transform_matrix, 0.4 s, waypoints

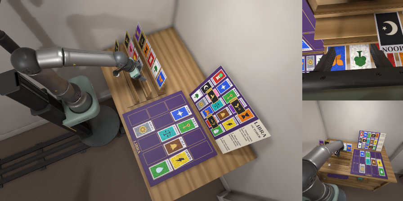R 468 -82 983, 47 -1 -88, 2 100 0, 72. Camera 301 -595 1860, 16 35 -92, 91 -41 0
matrix: -0.884 0.021 0.466 0.468 0.019 1.000 -0.009 -0.082 -0.466 0.001 -0.885 0.983; gripper: 0.072

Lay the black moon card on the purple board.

matrix: -0.850 0.023 0.526 0.466 0.023 1.000 -0.008 0.004 -0.526 0.005 -0.850 0.977
